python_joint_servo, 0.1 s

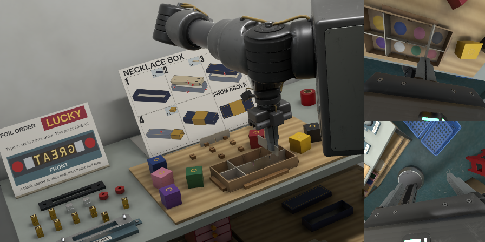R joints -31 134 41 115 -73 33 147, 444 -389 381, 0 0 -100, 0 -100 0, 110. L joints 93 44 -119 124 -66 -13 20, 405 296 83, 0 0 -100, 56 -83 0, 2. Torso joints 780. Base. Camera -1021 213 832, 89 20 -41, 15 -98 -16
right.servo_j([-0.542, 2.347, 0.712, 1.999, -1.279, 0.582, 2.559])
right.gripper.move(0.110)
left.servo_j([1.620, 0.772, -2.069, 2.156, -1.155, -0.222, 0.351])
left.gripper.move(0.002)
torso.move(0.780)
base.move(0.000, 0.000, 0.000)

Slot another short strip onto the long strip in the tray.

right.servo_j([-0.541, 2.345, 0.712, 2.000, -1.279, 0.581, 2.559])
left.servo_j([1.602, 0.768, -2.071, 2.149, -1.146, -0.237, 0.342])
left.gripper.move(0.000)
